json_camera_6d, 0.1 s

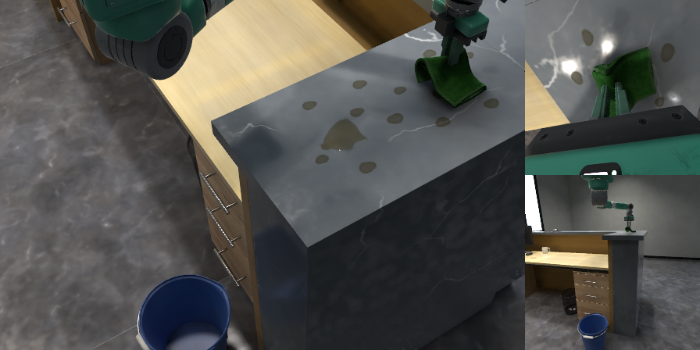R 385 -244 1319, 4 63 78, 49 67 -56, 11. Base. Camera 2026, -4 -63 -78
{"arm": {"position": [0.385, -0.244, 1.319], "rotation": [0.871, -0.404, 0.280, 0.490, 0.667, -0.562], "gripper": 0.011}, "base": [0.000, 0.000, 0.000]}

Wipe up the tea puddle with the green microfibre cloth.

{"arm": {"position": [0.385, -0.244, 1.319], "rotation": [0.870, -0.405, 0.280, 0.491, 0.666, -0.561], "gripper": 0.005}, "base": [-0.002, 0.000, 0.000]}
